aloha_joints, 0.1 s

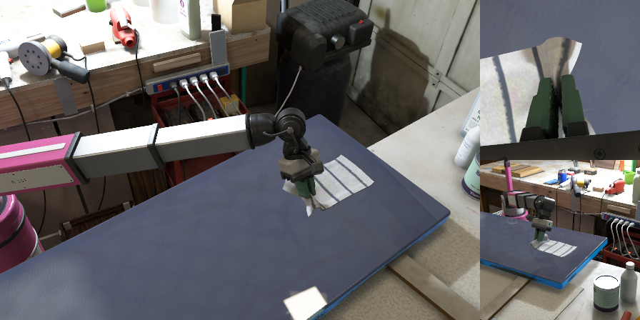R joints 28 104 201 217 -24 -87 53, 774 -518 998, 7 -49 -87, -99 -12 -1, 8. Camera 284 -1126 1867, 31 64 -71, 90 -43 1
[0.481, 1.823, 0.201, 0.217, -0.413, -1.515, 0.929, 0.09]

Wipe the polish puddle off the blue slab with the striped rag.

[0.490, 1.828, 0.191, 0.207, -0.411, -1.518, 0.919, 0.10]
